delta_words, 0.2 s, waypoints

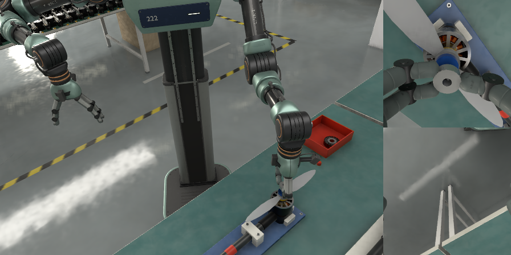R -431 574 782, 0 100 0, 100 0 4, 126, tips 0 -75 146, 12 74 147, -12 74 147. L 200 723 568, 0 100 1, -9 1 -100, 17, tips 0 19 129, 12 -16 131, -12 -15 131. Base. Camera 868, -6 64 77, 100 10 0

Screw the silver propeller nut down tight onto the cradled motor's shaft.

R right 0 tipaway 0 L down 5 close 15t500495498i500505498m500505498 B500500500
